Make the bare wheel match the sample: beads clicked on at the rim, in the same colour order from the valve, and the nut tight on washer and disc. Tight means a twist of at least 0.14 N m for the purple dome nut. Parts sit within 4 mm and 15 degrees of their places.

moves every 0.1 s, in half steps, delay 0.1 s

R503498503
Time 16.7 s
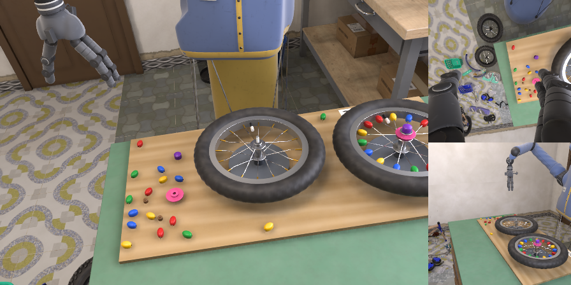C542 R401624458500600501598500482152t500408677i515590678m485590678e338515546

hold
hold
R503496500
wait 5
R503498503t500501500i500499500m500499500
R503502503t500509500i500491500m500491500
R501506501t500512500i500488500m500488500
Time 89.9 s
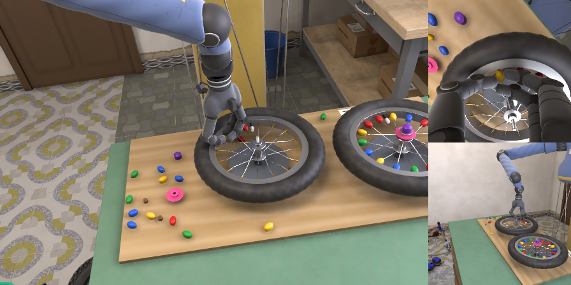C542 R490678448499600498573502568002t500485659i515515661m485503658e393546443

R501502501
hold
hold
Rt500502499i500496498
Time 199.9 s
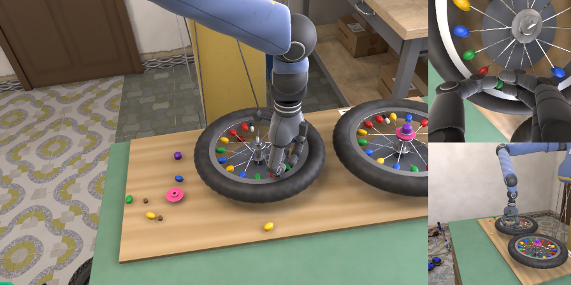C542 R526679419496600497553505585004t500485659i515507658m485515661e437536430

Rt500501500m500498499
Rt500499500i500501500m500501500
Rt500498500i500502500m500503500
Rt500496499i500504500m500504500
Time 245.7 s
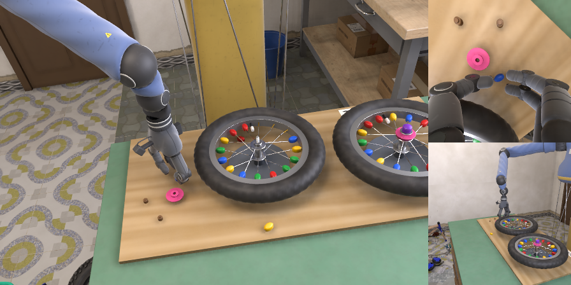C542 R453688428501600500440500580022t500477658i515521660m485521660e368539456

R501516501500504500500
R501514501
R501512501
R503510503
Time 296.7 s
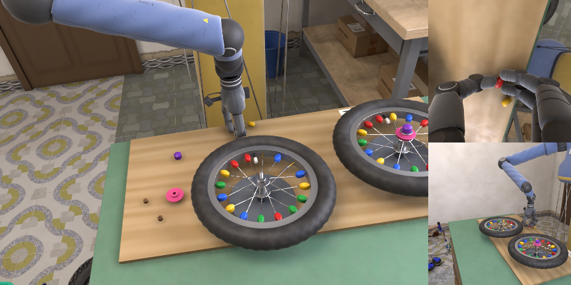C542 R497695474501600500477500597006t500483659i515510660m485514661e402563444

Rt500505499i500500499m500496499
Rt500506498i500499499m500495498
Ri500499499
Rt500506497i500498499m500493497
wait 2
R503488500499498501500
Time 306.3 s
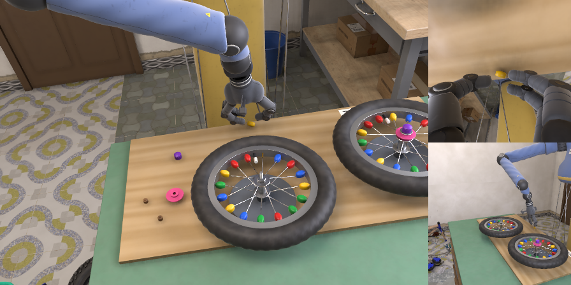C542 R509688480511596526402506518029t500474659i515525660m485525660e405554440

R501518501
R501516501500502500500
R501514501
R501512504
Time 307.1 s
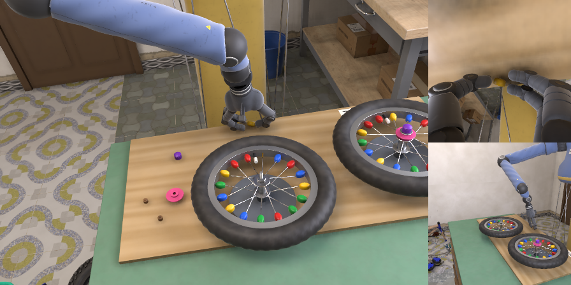C542 R509694480512596526402506520029t500474659i515525660m485525660e405559441

Rt500505500i500496501m500495500
hold
Ri500495500m500495500
Rt500503500i500495500m500495500
Ri500495500m500495500
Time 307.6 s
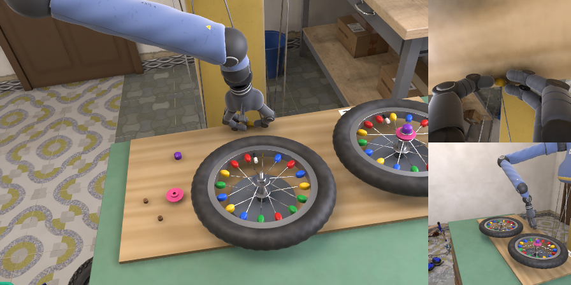C542 R509694480512596526402506520019t500479659i515521660m485520660e405559441

Rt500503500i500495500m500495500
Rt500500499i500495500m500498500
Rt500499499i500495500m500500499
Ri500495500
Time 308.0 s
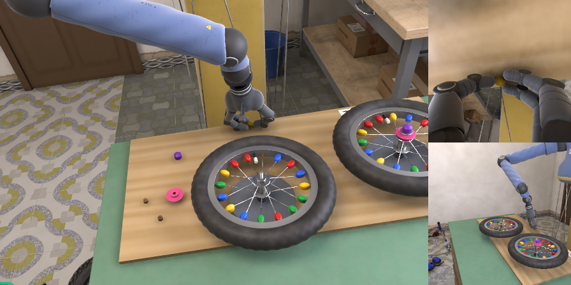C542 R509694480512596526402506520014t500480659i515515660m485517661e405559441

Rt500499500i500495500
Ri500495500
Ri500495500
Rt500503499i500500499m500499500
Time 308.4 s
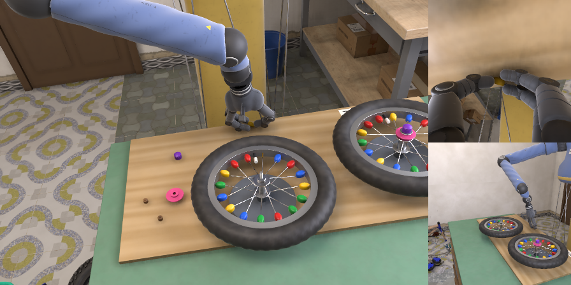C542 R509694480512596526402506520012t500479659i515509660m485517660e405559441

Rt500505500i500498500m500497500
Rt500506500m500496500
Rt500502499i500499500m500499499
Rt500502498i500498499m500497498
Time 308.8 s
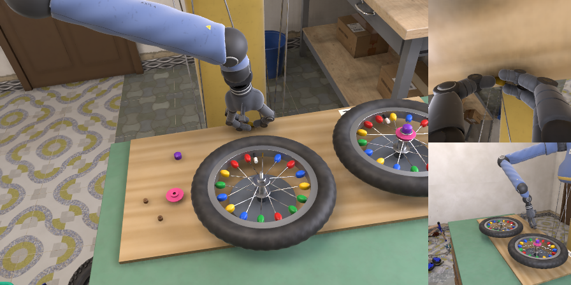C542 R509694480512596526402507520008t500481659i515507660m485517661e405559441

hold
Rt500504498i500497499m500495498
hold
hold
R496496501499508501500
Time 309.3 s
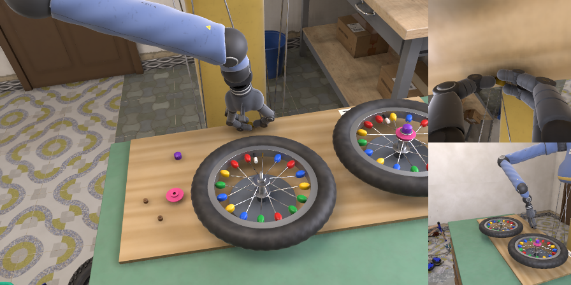C542 R509694480512596526402507520007t500481659i515504659m485517660e405559441

R490492498499518501500
R482488495500530500500
R476486492500540500500
R471490492500552500500
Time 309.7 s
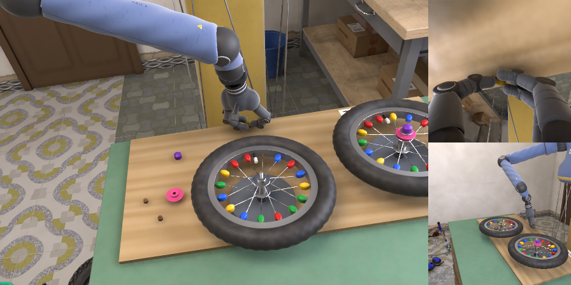C542 R506693479515596523407506535007t500481659i515504659m485517660e400559443

R468494489500560500500e418502541
R464498490500564500500e419504545
R465498489499564499500e420506549
R466498490499566499500e422508551
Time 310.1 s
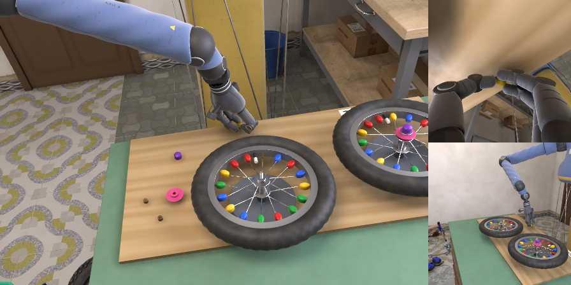C542 R499692476523596515430505571007t500481659i515504659m485517660e385559451

R465496491499566499500e429506549
R463498493500566500500
R466498493500564500500
R469498493499566499500
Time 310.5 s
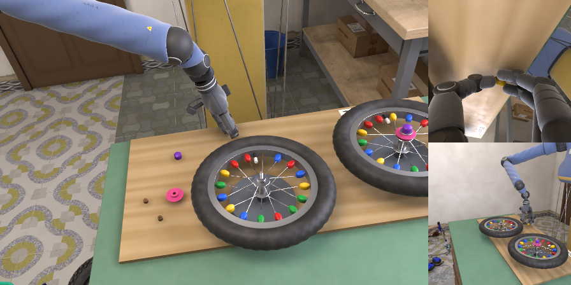C542 R491692473527596503471506596007t500481659i515504659m485517660e371561460

R469498496499564499500
R469498496500566500500e465506533
R470498497500566500500e474504524
R472498499499566501500
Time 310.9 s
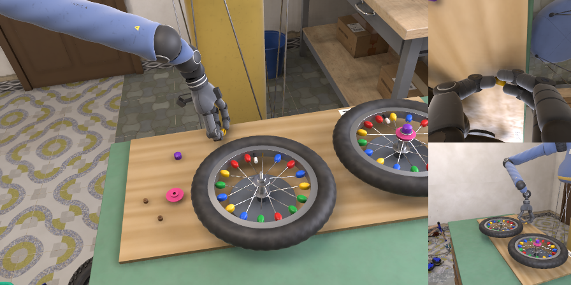C542 R485692471526596490518505598007t500481658i515504659m485517660e362563468

R473498500499564501500
R473498500500564500500
R473498500500564500500
R473498500499566501500e506514500
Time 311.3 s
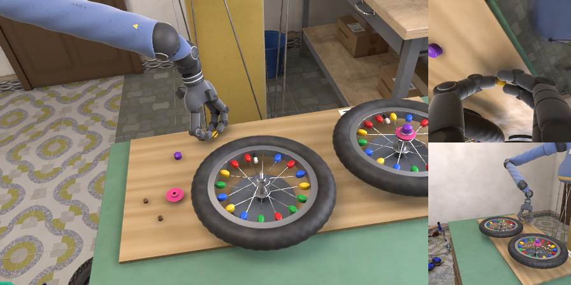C542 R478692470518596480561505579007t500482658i515504659m485517660e360566471

R473498500499566501500e514512492
R476498500499564501500e522516488
R477498502499562501500e529518484
R477498502500562503500e532526484
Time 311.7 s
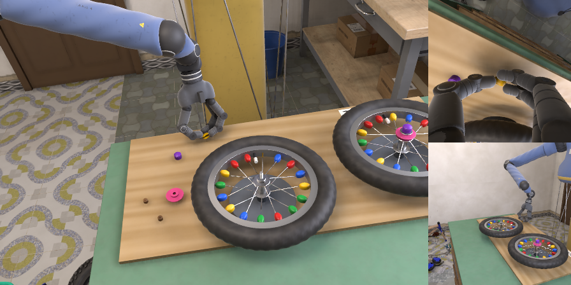C542 R472692470507596473590505542006t500482658i515504659m485517660e362569470

R477498502501562501500e533530489
R480502502501558501500e536526486
R482506501500550503500e541508473
R487506501500540503500e541490462
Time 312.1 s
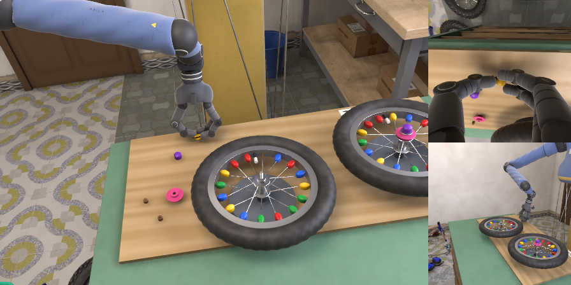C542 R467692470496596473600505501006t500482658i515504659m485517660e368574468

R490504501500530503500t500503499e537478460
R496502501500516503500e525480471
hold
R503498503501502501500
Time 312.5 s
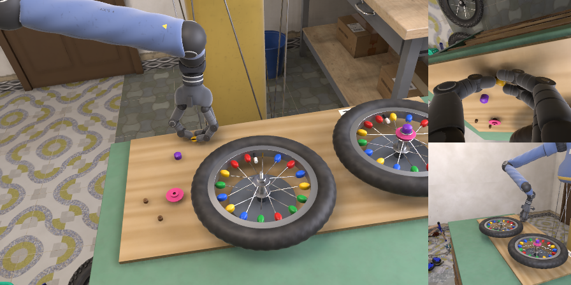C542 R465694469490596474598505483006t500482659i515504659m485517660e375571461

hold
hold
R500498500513500496500
R499496499527500491500
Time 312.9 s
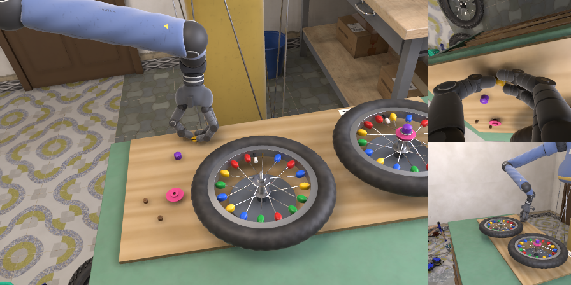C542 R465694470490596475598506483006t500482659i515504659m485517660e377571461

R499494499533500486500
R499492499535498484500
R500492497535498484500
R502492496536500483500
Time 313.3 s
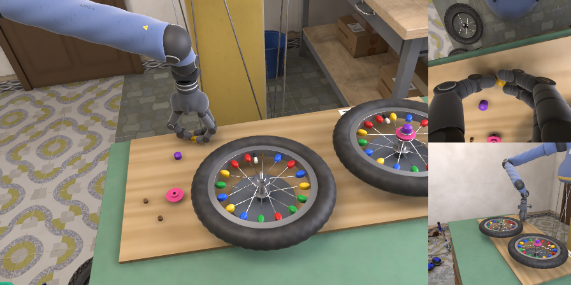C542 R465693470498600498599502484006t500482659i515504659m485517660e367566465

R500492497536500483500
R500492497535500484500
R499494499535500484500
R500496497535500484500e490492504
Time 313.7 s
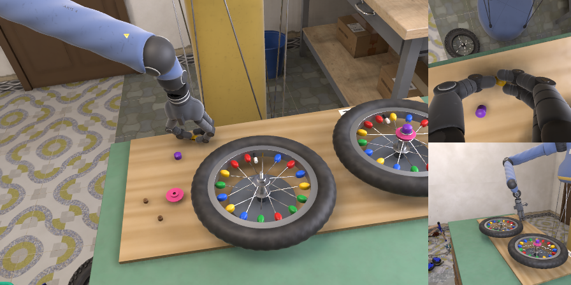C542 R465692469507598520599496483006t500482659i515504659m485517660e362563467

R499496499535500484500
R501496499535500484500
R501498499533500486500
R499500499533500486500
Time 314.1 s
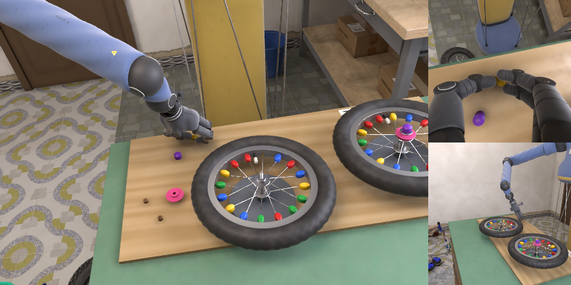C542 R465692469518587545598490481006t500482659i515504659m485517660e362562467

R499500499533500486500
R500498497533500486500
R500498497535500484500e544520473
R499500499536500486500e555514465
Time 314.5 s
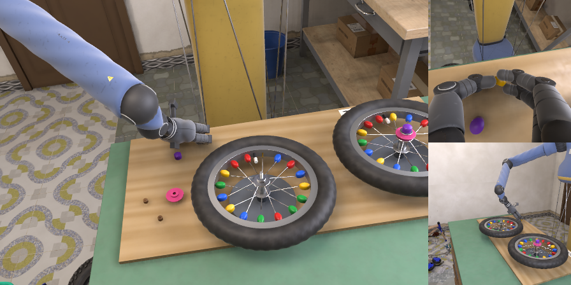C542 R465692469526572565596485478006t500482659i515504659m485517660e367566465

R501500499534500487500e565506456
R501500499534500487500e576504452
R500502500533498486500e587506450
R500500500530498488500e594508451
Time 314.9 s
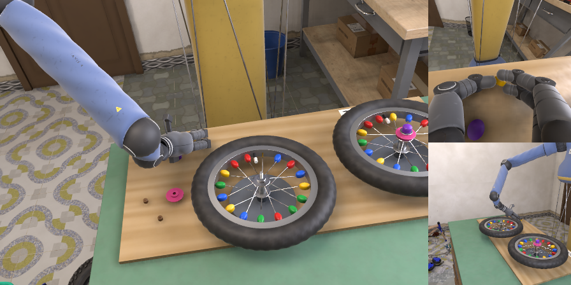C542 R464692468533550580594481473006t500482659i515504659m485517660e379568457

R501498499519500494500
Rt500502499m500496498
R500498506501500499500t500501500m500499499
R500498506t500499500i500501500m500501500
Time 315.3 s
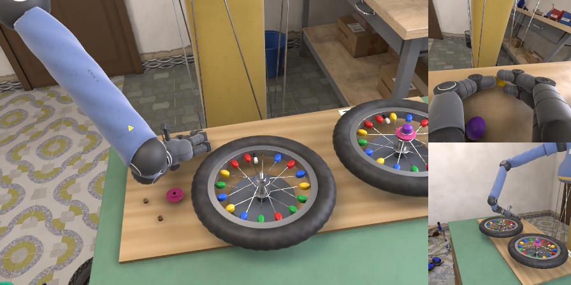C542 R464691468535539585594480471006t500482659i515504659m485517660e390569452

Rt500498500i500503500m500502500
Rt500496500i500504500m500504500
Rt500495500i500505500m500505500
Rt500489500i500518501m500511500
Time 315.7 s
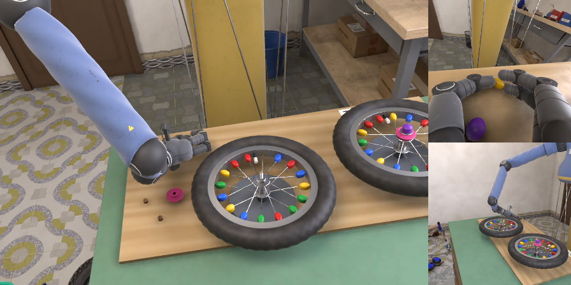C542 R464692468535539585594480471012t500479659i515507659m485519660e390569452

Rt500492500i500519501
Ri500516501m500505500
hold
hold
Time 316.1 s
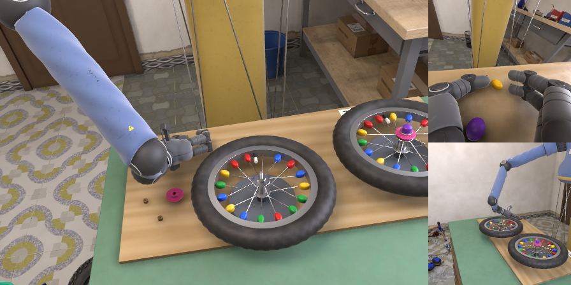C542 R464692468535539585594480471034t500470659i515526660m485528660e390569452

hold
R501496501
R501484501e508480488
R503472503e502464485
R501460504
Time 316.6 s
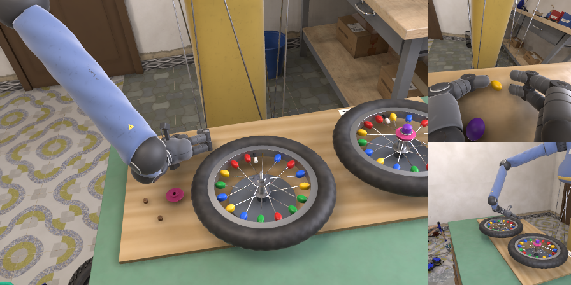C542 R464690468535539585594480471036t500470659i515528660m485528660e390568451

R498458504499498501500
R500466503489492502500
R503478503477484502500
R504484502466476501500
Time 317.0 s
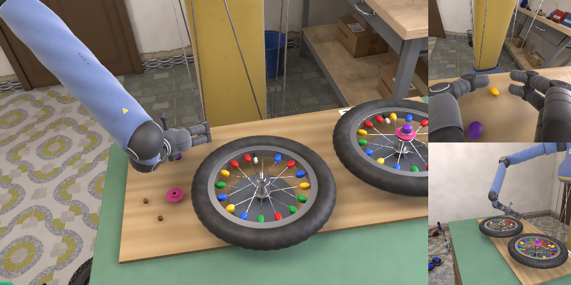C542 R464683468531544584595479476036t500470659i515528660m485528660e386560451

R504484502457466501500
R504484502452458501500
R503486503449452501500t500507500i500496500m500495500e509438478
R503490503450448499500i500495500
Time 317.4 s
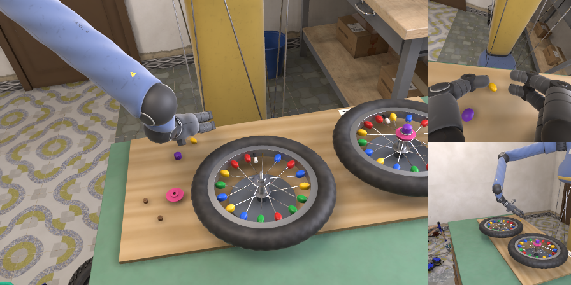C542 R464681468511568572597476508035t500470659i515528660m485528660e383550449

R501494504453446497500i500495500m500495499
R501496504458446495500t500499499i500499500m500499499
R503498506461444493500t500501498i500499499m500498499
R503500506464442490500t500498499i500499500m500500501e513472488
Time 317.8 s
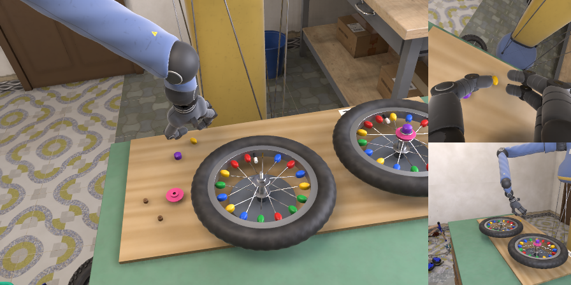C542 R463681468491588547584482551025t500475659i515523660m485523660e386540445

R500504506467442487500t500501500i500498500m500498500
R498504504469442485500t500501501
R498506507474442483500t500502500e470510517
R498508507477442483500t500501500e451526529
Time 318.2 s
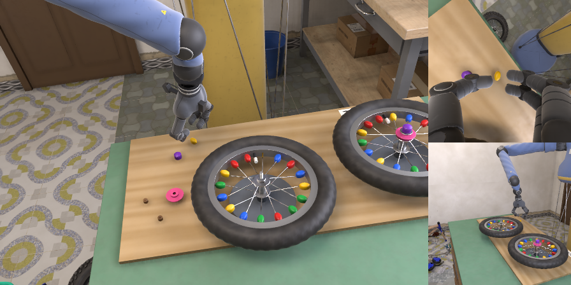C542 R463683467486597520553490584023t500476658i515521660m485522660e388536443

R497510506480444481500
R496508504484448482500
R497508503488456484500
R500506503491466487500
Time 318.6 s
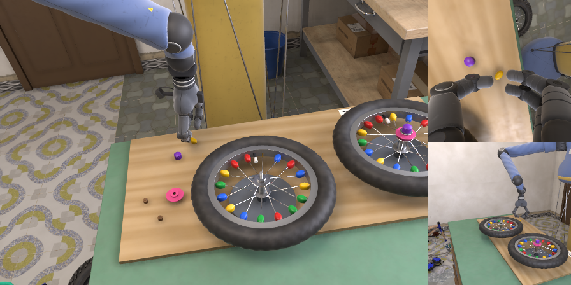C542 R462685468494600504515497599022t500477658i515521660m485521660e378540449

R500504503493474490500
R500500503497486494500
hold
hold
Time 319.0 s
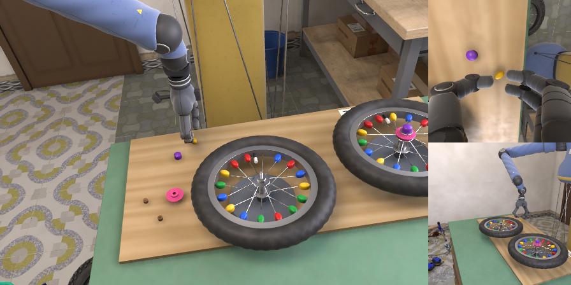C542 R462686468500600500500500600022t500477658i515521660m485521660e372541453

R501498501
R501498501500502500500
R499500501500510500500
R497504503500520500500e493504507
R496506504500524500500
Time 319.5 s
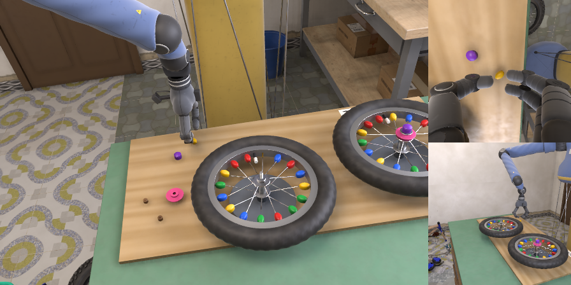C542 R462687467500600500503500600022t500477658i515521660m485521660e371541454

R497504503500522500500
hold
hold
R501498501
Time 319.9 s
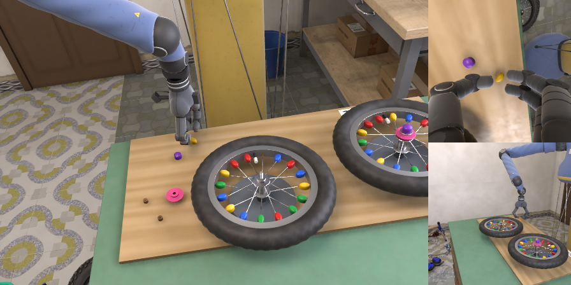C542 R461688468500600500517500599022t500477658i515521660m485521660e371542454

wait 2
R500504503
R500512503
R500516503
R501514501
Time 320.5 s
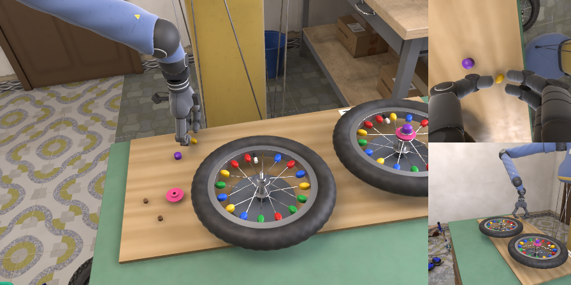C542 R461689468500600500517500599022t500477658i515521660m485521660e371543455

R503514503500502500500
R503512503
R501510501
R501506501
